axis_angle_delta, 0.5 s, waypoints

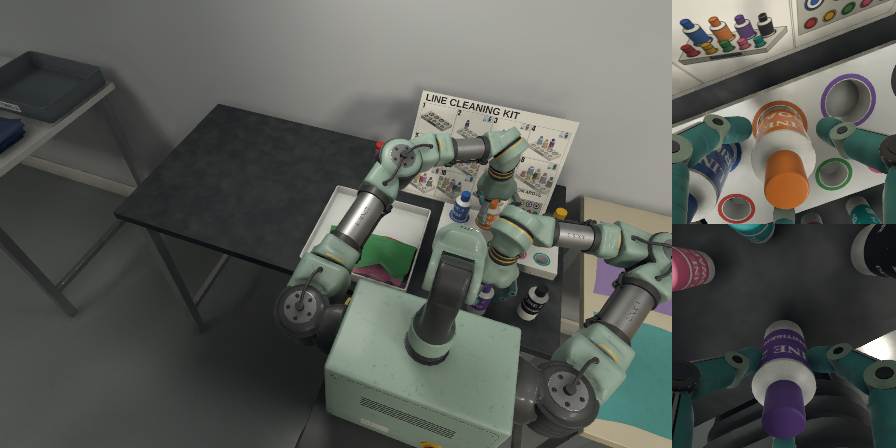R 325 -112 77, 0 0 -100, -88 -48 0, 37, tips 0 -27 146, 23 13 146, -23 13 146. L 591 -94 82, 10 -10 -99, 16 -98 12, 55, tips 0 36 147, 31 -18 146, -31 -17 146. Base. Camera -291 33 946, 61 22 -76, 35 -94 0

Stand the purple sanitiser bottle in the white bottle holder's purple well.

right position: 0.0 0.0 0.0; rotation: -1.00 -0.04 0.06 0.1; gripper: 2.3; thumb: 0.0 1.8 -0.8; index: -2.1 -1.4 -1.1; middle: 2.2 -1.4 -1.2
left position: -0.2 0.5 5.3; rotation: -0.46 -0.39 0.80 0.3; gripper: 5.6; thumb: 0.0 0.0 0.0; index: 0.0 0.0 0.0; middle: 0.0 0.0 0.0
base: 0.0 0.0 0.0
